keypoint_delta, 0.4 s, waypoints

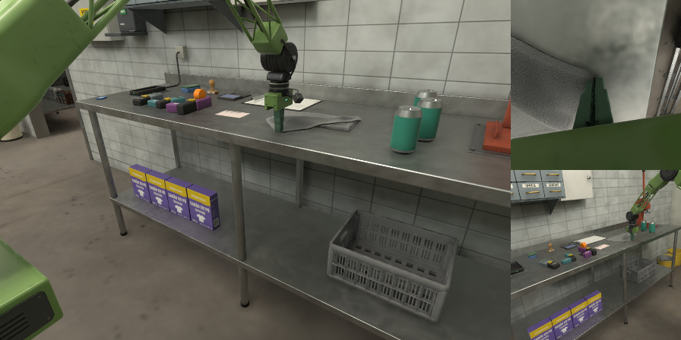R 70 330 1001, 0 100 0, -53 0 -85, 3. Camera 1210, -1 42 91, 100 3 0

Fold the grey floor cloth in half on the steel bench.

R503486503503501504498501496
